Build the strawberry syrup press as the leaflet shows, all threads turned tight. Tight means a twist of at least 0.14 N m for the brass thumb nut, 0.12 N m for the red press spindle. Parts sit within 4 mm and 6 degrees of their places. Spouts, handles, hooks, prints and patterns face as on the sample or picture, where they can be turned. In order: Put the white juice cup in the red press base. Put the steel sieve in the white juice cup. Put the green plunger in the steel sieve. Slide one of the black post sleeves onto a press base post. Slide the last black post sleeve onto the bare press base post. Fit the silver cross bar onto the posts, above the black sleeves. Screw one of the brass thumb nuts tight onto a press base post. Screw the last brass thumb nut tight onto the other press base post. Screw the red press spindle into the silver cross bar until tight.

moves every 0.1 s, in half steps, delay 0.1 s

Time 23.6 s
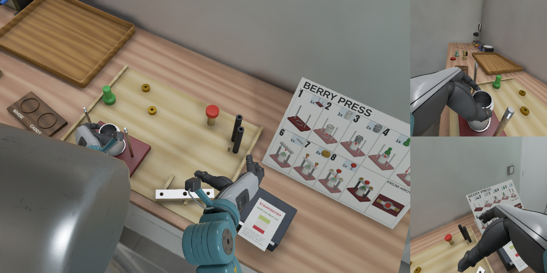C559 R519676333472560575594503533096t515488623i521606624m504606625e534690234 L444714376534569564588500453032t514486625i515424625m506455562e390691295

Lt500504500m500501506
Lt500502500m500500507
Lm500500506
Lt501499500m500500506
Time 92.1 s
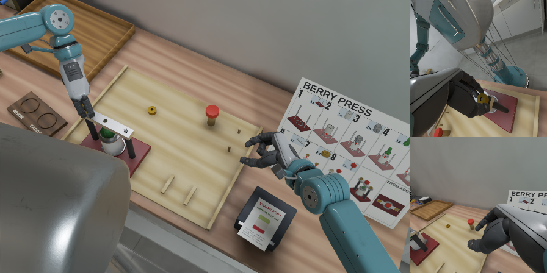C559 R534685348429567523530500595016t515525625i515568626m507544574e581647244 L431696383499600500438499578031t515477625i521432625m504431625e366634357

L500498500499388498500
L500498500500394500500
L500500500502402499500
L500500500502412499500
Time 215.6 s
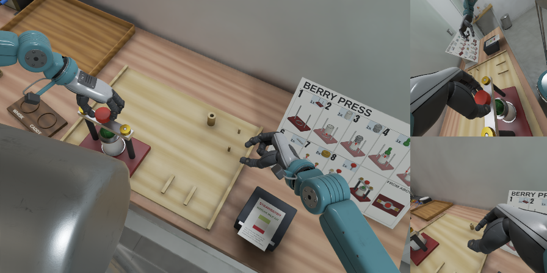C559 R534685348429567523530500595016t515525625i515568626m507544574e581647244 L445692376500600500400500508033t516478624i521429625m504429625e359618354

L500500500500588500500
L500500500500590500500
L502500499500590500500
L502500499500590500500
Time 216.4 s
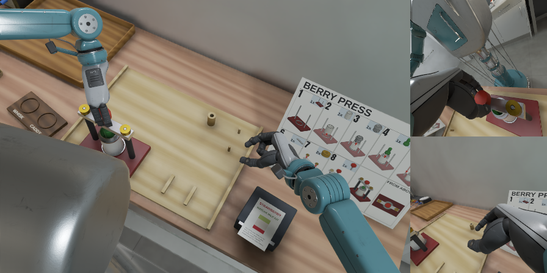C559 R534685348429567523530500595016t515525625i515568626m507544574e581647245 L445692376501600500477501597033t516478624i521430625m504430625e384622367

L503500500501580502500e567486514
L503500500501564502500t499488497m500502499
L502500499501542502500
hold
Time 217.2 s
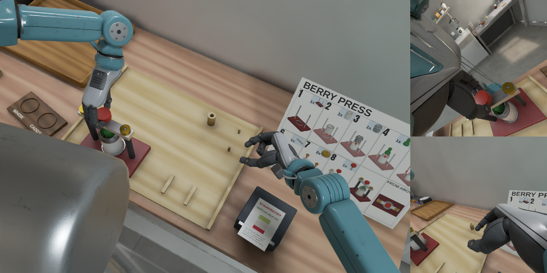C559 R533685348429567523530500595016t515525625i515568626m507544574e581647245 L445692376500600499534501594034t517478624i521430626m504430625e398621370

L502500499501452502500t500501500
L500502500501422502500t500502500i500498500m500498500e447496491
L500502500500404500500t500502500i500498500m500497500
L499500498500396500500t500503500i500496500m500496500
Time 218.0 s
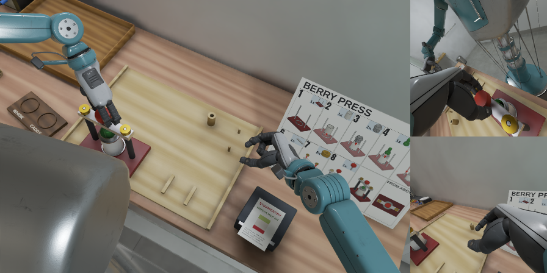C559 R534685348429566523530500595016t515525625i515568626m507544574e581647244 L445692376499600500426500567044t516483624i522424626m504424625e374620363

L498500501500398500500e435484459
L500500500500410500500
L502498499500424500500
L503498498499430498500
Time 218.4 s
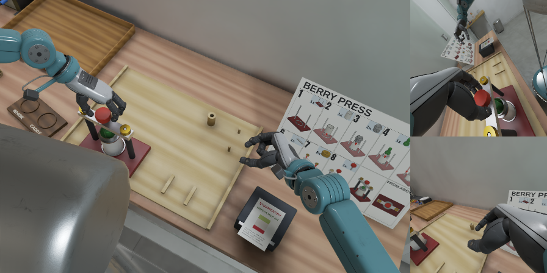C559 R534685348429566523530500595016t515525625i515568626m507544574e581647244 L445692376499600500400499499045t516483624i522423626m504423625e359617354

L502500499499432498500e481514482
L500500500500432500500
L498500501500430500500
L502500503502424499500
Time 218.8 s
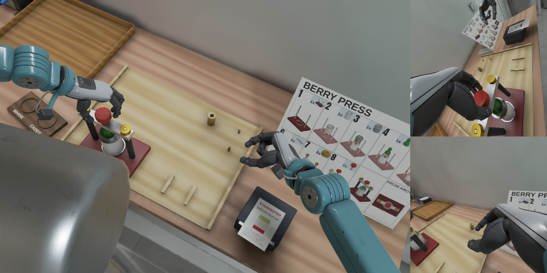C559 R534685348429567523530500595016t515525625i515568626m507544574e581647244 L445692375499600499410499457045t516483624i522423626m504423625e357619352

L502500503502414499500
L502498503502406499500
L502498503500398500500e567518547
L501500502500394500500
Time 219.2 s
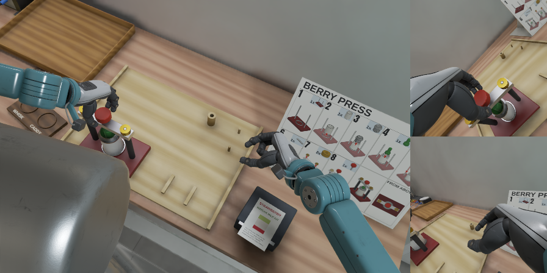C559 R534685348429567523530500595016t515525625i515568626m507544574e581647245 L445692376500600499452499412045t516483624i522423626m504423625e361623355

L500500503501392502500
L500500503501400502500t499495500i500506500m500504501e596522542
L500500500501418502500
L500500500500444503500t500495500i500506500m500505500
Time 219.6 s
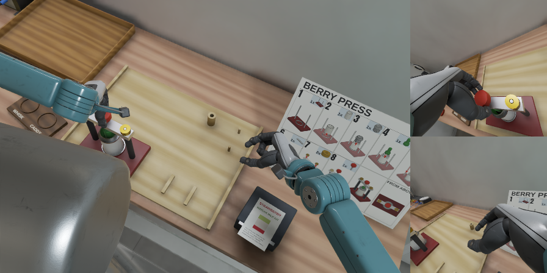C559 R534685348429567523530500595016t515525625i515568626m507544574e581647245 L445692376501600500523500403040t515481624i522426626m504425625e379628365

L500502500498480501500t500495500i500506500m500506500
L500502500498512501500t500501500i499501500m500506500
L499502498500534500500t500498499i499503499m500501499
L500502497500554500500t500493499i499506499m500501499
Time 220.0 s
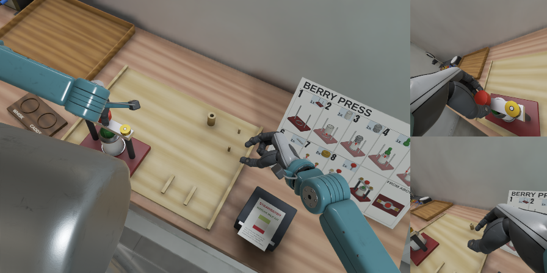C559 R534685348429567523530500595016t515525625i515568626m507544574e581647245 L445692376500600500532500405035t515479625i521429626m504430626e384629366

L500502497500572500500t500488498i500509498m501502499e436480477
L499500498500582500500t501488498i500509498m501503499
L499500498500586500500
L499502498500588500500m500504499
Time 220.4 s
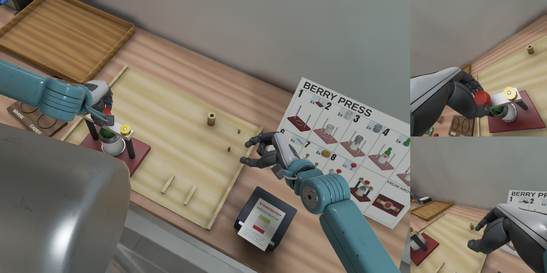C559 R534685348429566523530500595016t515525625i515568626m507544574e581647244 L445692376500600500473500404033t515478624i522430626m504429625e368625360

L499502498499588498500
L499502498499586498500e449478464
L499502498497584500500
L499502498498580501500
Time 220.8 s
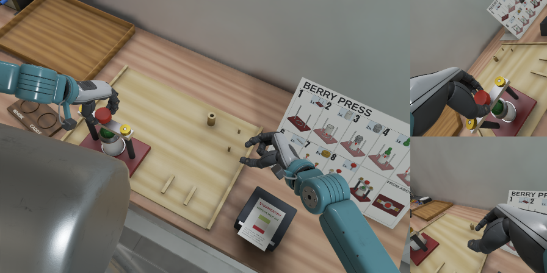C559 R534685348429566523530500595016t515525625i515568626m507544574e581647244 L445692376499600500421499438033t515478624i521430626m504429625e357621352

L500502500500574500500e497478500
L498502501500570500500
L498500501500568500500
L498500501500566500500e514504512
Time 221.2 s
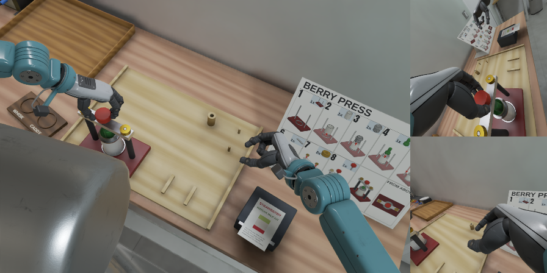C559 R534685348429567523530500595016t515525625i515568626m507544574e581647244 L445692376499600500402499479033t515478624i521430626m504429625e357618353

L500502500500568500500e520518515
L500502500500578500500
L500500500499586498500
L500500500499588498500
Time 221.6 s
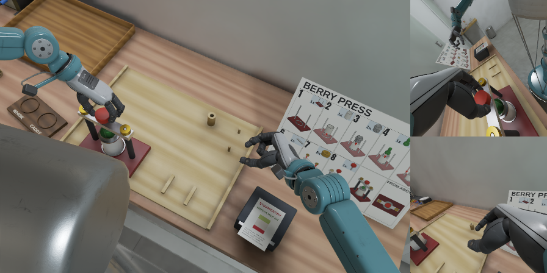C559 R534685348429567523530500595016t515525625i515568626m507544574e581647244 L445693376499600500405499531033t516478624i522430626m504430625e362620356

L500500500500588500500
L501500502500588500500
L503500500500588500500t499488498m500503499e576502535
L502502499501588502500
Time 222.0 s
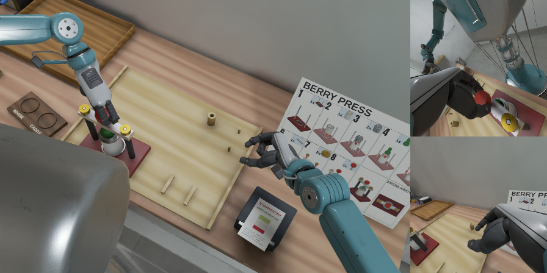C559 R533685348429567523530500595016t515525625i515568626m507544574e581647245 L445693376501600499448501585033t516478624i522430626m504430625e378623365

L502500499501588502500
L503500500501588502500
L503500500501586502500e572494517
L503500500501574502500
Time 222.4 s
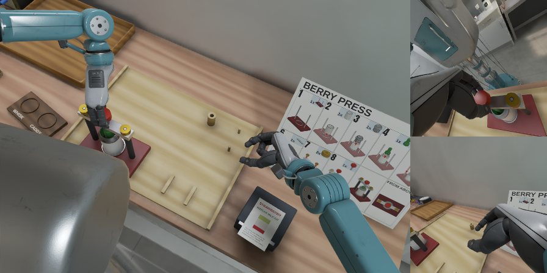C559 R533685348429567523530500595016t515525625i515568626m507544574e581647245 L445693376500600500500500600033t516478625i522430626m504430625e389624368

L503500500500556500500e545488508
L502500499500530500500
L502500499501512502500
hold
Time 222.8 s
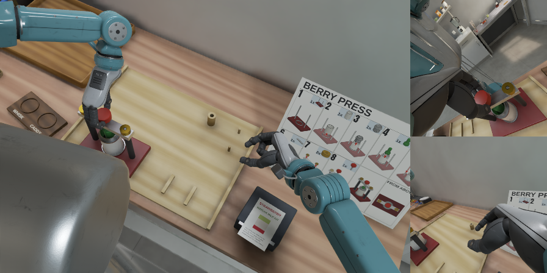C559 R534685348429567523530500595016t515525625i515568626m507544574e581647244 L445693376501600499532500595033t516478625i522430626m504430625e397622370

Lt498488497
Lt498489497
L502500499500502500500t499495499i500504499m500501499
L502500499500506500500t501500500i500499500m500499500
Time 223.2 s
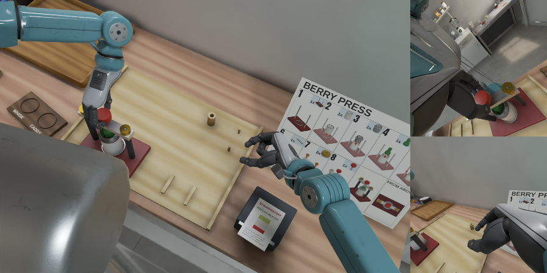C559 R533685348429567523530500595016t515525625i515568626m507544574e581647244 L445693376500600499533501594034t515478624i522430626m504430625e398622370

L502500499501492502500t500501500
L502500499501464502500t500502500i500498500m500498500
L502500499501434502500t499502500i500498500m500497500
L500500500500410500500t500503500i500497500m500496500e433500486
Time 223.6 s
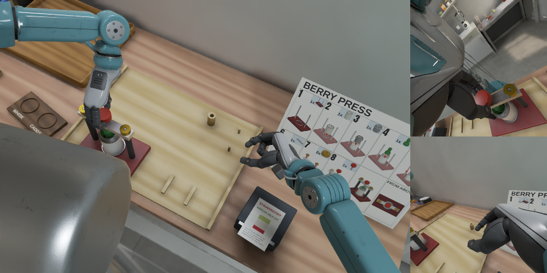C559 R534685348429566523530500595016t515525625i515568626m507544574e581647244 L445693376500600500517500598038t516481624i522428626m504428625e396622370

L497500500500400500500t500504500i499495500m500495500
L497500500500396500500t500502500i499496500m500497500
L500500500500396500500e414494468
L500500500500396500500
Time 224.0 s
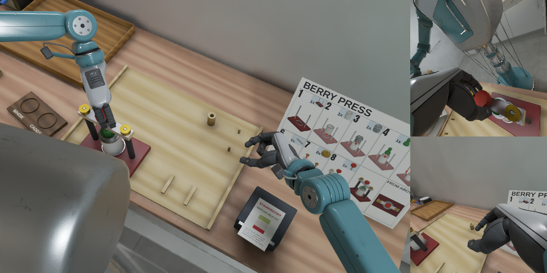C559 R534685348429566523530500595016t515525625i515568626m507544574e581647244 L445693376499600500448500585045t516484624i521423626m504423625e381622366

L502500499500398500500
L499500498502398499500
L500500500502406499500e443482463
L502500499499420498500
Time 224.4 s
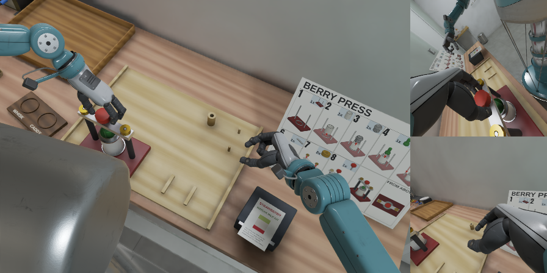C559 R534685348429566523530500595016t515525625i515568626m507544574e581647244 L445693376499600500404499528046t516484624i521423626m504423625e364621358

L503498500499430498500
L502500499500432500500
L500500497500434500500e482514484
L500500500500432500500e483528485
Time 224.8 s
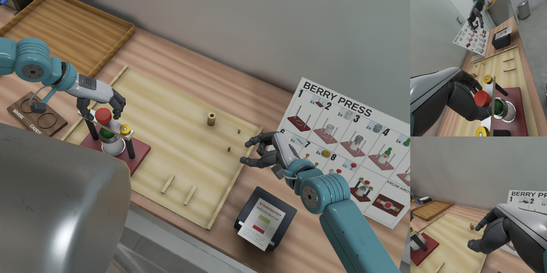C559 R534685348429567523530500595016t515525625i515568626m507544574e581647244 L445693376499600500403499477046t516484624i521423626m504423625e358618353

L500500503500428500500
L501500504500420500500
L502498503502412499500
L502498503502402499500
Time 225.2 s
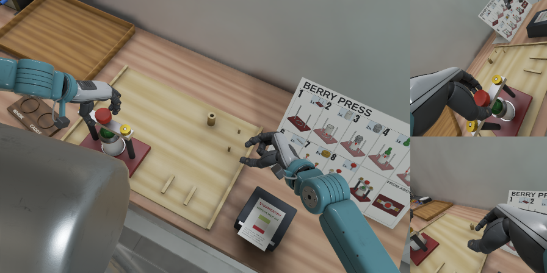C559 R534685348429567523530500595016t515525625i515568626m507544574e581647244 L445693376499600499435499424046t516484624i521423626m504423625e359624353

L501500502502396499500
L501500502500394500500e588528551
L501500502501398502500t500496500i500503500m500503500
L501500502501412502500t500494500i500506500m500505500
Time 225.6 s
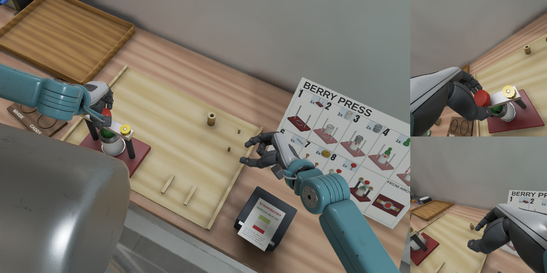C559 R534685348429567523530500595016t515525625i515568626m507544574e581647245 L445693376501600499494499400045t516484624i521423626m504423625e370629360

L500502500500432503500
Lt499495500i500506500m500505500
L499500498500500500500t499496500i500501500m500505500
L499500498500528500500t500499500i500503500m500501500
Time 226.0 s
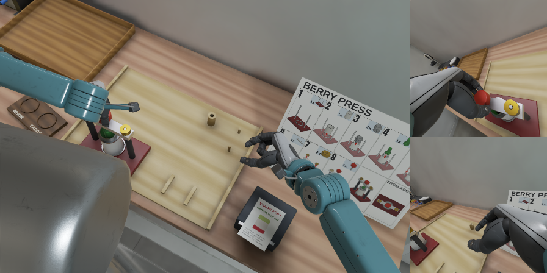C559 R534685348429567523530500595016t515525625i515568626m507544574e581647244 L446693376500600500531500405035t515478625i521428626m504429626e382634365

L499502498500546500500t500494499i500505499m500501499e461476490
L499502498500564500500t501490498i500509498m501503499
L499500498500578500500t500488498m501504499
L499500498500584500500t500488497i499510498m500505499
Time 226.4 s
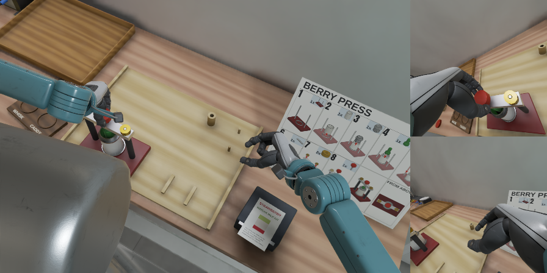C559 R534685348429566523530500595016t515525625i515568626m507544574e581647244 L446693376500600500496500400034t516478625i521429626m504429625e375630363

L499500498500586500500
L500500500500586500500
L500502500499586498500
L499502498497586500500
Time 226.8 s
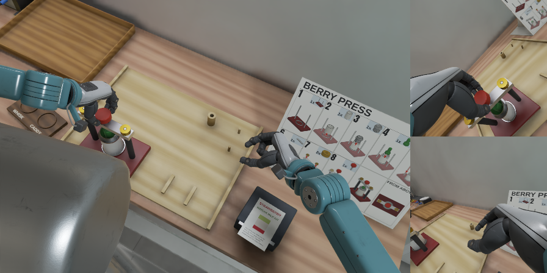C559 R534685348429566523530500595016t515525625i515568626m507544574e581647244 L446693376499600500433500426033t515478624i521430626m503429625e358625353

L497500500499584498500e482474486
L498500501499578498500
L498500501500572500500
L498500501500570500500
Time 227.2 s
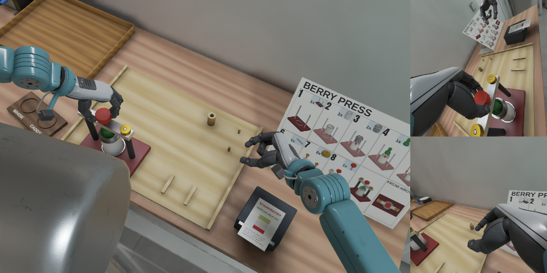C559 R534685348429567523530500595016t515525625i515568626m507544574e581647244 L445693376499600499403499474033t515478624i521430626m503429625e357621352

L500500503500570500500
L500500503502572499500
L501500502502578499500
L501500502500584500500
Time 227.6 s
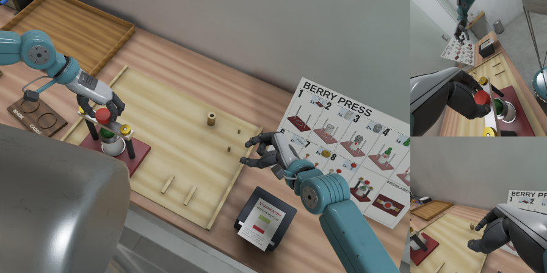C559 R534685348429567523530500595016t515525625i515568626m507544574e581647244 L445693376500600500402500518033t516478624i521430626m504430625e360621355

L501500502500586500500e561510539
L501500502500588500500
L501500502500588500500
L503500500501586502500e574506533
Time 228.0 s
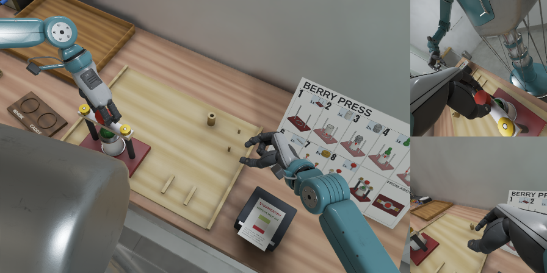C559 R533685348429567523530500595016t515525625i515568626m507544574e581647245 L445693376501600500431501572033t516478624i521430626m504430625e371623361

L503500500501586502500
L503500500501588502500
L503500500500588500500e572498520
L503500500501584502500
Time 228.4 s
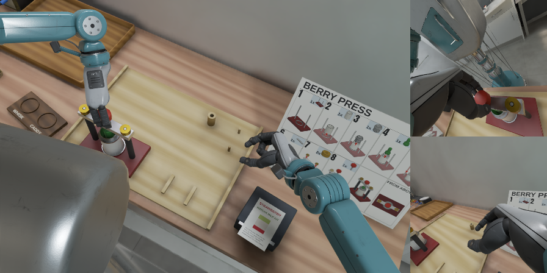C559 R533685348429567523530500595016t515525625i515568626m507544574e581647245 L445693376501600500485500599033t517478624i521430626m504430625e385624367

L503500500501572502500e558488513
L503500500501554502500
L504500499501530502500
L503500498501512502500
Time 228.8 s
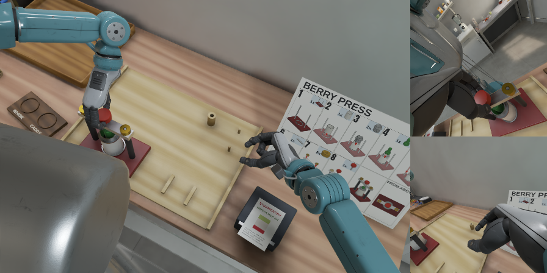C559 R534685348429567523530500595016t515525625i515568626m507544574e581647245 L445693376501600500530500595033t517478624i521430626m504430625e396623370

hold
hold
L502500499500500500500t498487498m501503499
hold
hold
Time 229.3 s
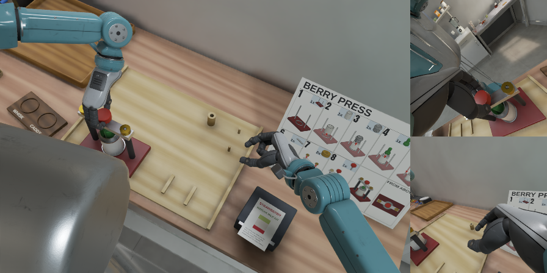C559 R534685348429567523530500595016t515525625i515568626m507544574e581647244 L445693376501600500532500595033t517478624i521430626m504430625e397623370

L502500499
Lt498490498i500507498m500503499
L502500499501504502500t499496500i500503500m500501500
L503500498501506502500t500501500i500499500m500499500
